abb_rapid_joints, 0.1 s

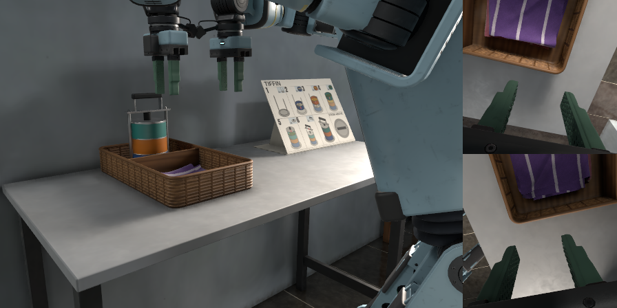R joints 120 18 -90 99 101 -93 12, 434 -33 262, 0 -2 -100, 94 -35 1, 50. L joints 130 31 -106 95 108 -84 -50, 496 148 263, 0 1 -100, -94 35 0, 50. Torso joints 469. Base. Camera -42 813 304, 48 -85 -22, -87 -49 0
T_ROB_R: MoveAbsJ [120.1,18.2,-90.1,99.5,101.5,-92.9,12.0], vmax, fine, tool0;
T_ROB_R: g_MoveTo 49.6;
T_ROB_L: MoveAbsJ [130.5,31.1,-106.5,95.5,108.2,-84.2,-49.7], vmax, fine, tool0;
T_ROB_L: g_MoveTo 50.3;
Set_torso [469.1];
Set_base [0.0,0.0,0.0];

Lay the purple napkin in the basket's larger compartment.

Stop;
